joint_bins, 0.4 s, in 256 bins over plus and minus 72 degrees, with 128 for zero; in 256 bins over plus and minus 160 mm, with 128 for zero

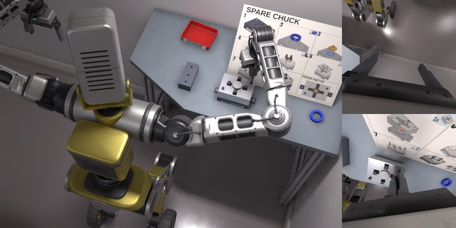R joints 129 72 -117 100 -77 99 -3, 404 -393 134, -1 -1 -100, 48 -87 0, 4. L joints 14 115 16 118 127 -103 33, 278 352 234, 0 0 -100, 0 100 0, 110. Torso joints 302. Base. Camera -487 -399 1408, 44 17 -88, 31 -95 -2

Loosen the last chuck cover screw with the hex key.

126 130 131 131 127 129 39 0 128 128 128 128 128 128 128 255 128 128 128 128
